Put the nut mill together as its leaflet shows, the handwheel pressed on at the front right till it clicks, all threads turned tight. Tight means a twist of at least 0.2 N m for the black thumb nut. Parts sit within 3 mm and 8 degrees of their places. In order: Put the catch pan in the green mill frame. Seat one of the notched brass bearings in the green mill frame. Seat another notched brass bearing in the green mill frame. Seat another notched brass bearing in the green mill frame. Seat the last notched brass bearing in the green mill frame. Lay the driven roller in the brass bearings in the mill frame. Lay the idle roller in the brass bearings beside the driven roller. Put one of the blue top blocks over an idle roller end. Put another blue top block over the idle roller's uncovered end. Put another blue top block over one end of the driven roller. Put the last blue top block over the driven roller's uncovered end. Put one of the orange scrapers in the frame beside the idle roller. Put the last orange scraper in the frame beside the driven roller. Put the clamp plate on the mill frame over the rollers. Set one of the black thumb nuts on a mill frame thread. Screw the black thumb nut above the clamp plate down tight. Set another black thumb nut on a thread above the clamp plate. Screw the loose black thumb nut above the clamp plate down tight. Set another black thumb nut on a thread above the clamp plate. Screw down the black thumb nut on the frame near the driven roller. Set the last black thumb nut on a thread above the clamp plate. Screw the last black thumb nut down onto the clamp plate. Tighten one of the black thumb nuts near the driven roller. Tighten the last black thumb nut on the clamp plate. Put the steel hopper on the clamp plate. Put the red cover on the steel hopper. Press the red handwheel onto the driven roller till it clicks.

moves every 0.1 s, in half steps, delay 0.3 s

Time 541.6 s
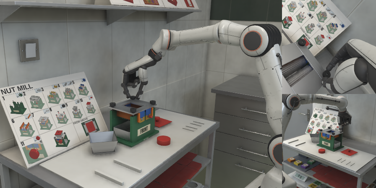C516 R494591564497600502404497527007t521550677i522594678m509561606r486557594l470555585e597518480

R499504496502538501500t506537483i506461484r500500496
R499502496500538500500i506462485m500500495r500500496l501501496
R499502496500538500500t509536484m500500495r500500496l501501496
R499500497502536501500r500500496
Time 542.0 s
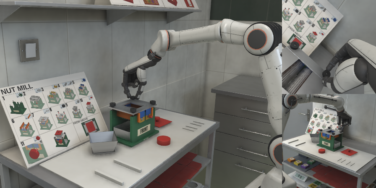C516 R494591564498600502414497551003t518552676i522593678m509561603r486557591l470556582e598516475

R498500495502536501500m500500496r500501496l500501497
R496500494501536498500m500500496r500501496l500501497
R497500497501526498500t513535484m500500496r500501496l500501497
R497500497501516498500m500500496r500501496l500501497
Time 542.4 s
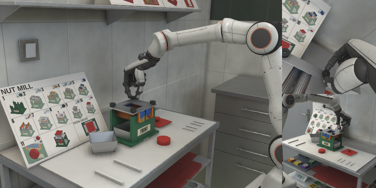C516 R494591564498600502432497573001t517553675i527591678m509561597r486557586l470557578e598516472

R499500497500510500500
R499500497500508500500t516536484m500501497r499502498l500501498
R499500497500508500500
R499500497500510500500t517536484m500502498r499502499l500501499
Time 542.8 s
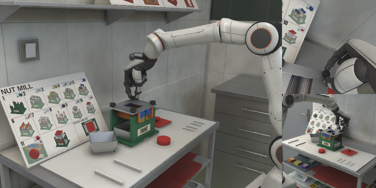C516 R494591564499600502445498584001t515553675i528590678m509561592r486558582l470558574e596516472

R499500497500510500500
R499500497501510498500t519536484m500502499r500502499
R499500497501510498500
R499500497500510500500
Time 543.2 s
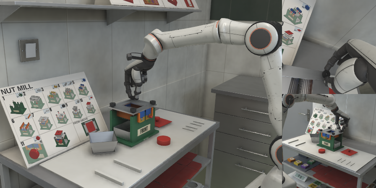C516 R494591564499600503451497587002t515553675i528589677m509563589r486560580l469559573e596516472

R499500497500510500500t521537484
R499500497500510500500
R501500498500510500500t522537483
R501500498500510500500
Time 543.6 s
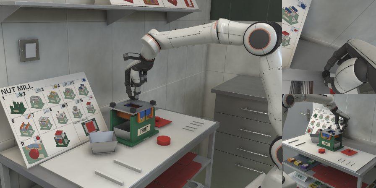C516 R494591564500600503457497590002t515553675i528589677m509564589r486561580l469560572e595516472

R501500498500510500500t523537483
R501500498500510500500
Rt525537483
hold
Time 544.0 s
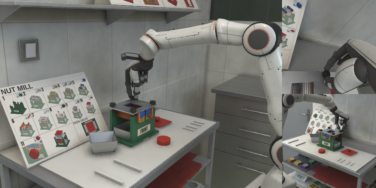C516 R493591563500600503463497593002t515554675i529589677m509564589r486561580l469560572e594517472

hold
Rt513520493i498480493
Rt499500500i500499500
Rt499499500i500501500
Rt500499500i501501500
